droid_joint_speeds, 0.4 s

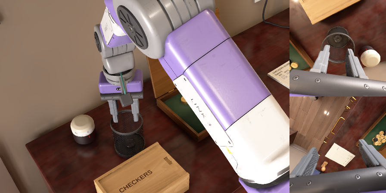R joints -34 32 0 85 -17 76 40, 428 31 326, 0 0 -100, 0 100 0, 94. L joints 38 28 -4 95 -18 46 -20, 370 500 120, 0 0 -100, -17 98 0, 38. Torso joints 254. Camera -208 317 743, 71 16 -68, 16 -98 -6

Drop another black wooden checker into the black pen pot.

[0.00, 0.00, 0.00, 0.00, 0.00, 0.00, 0.00, 0.00, -0.28, 0.03, -0.01, -0.01, -0.06, 0.07, 0.30, 0.59, 0.000]
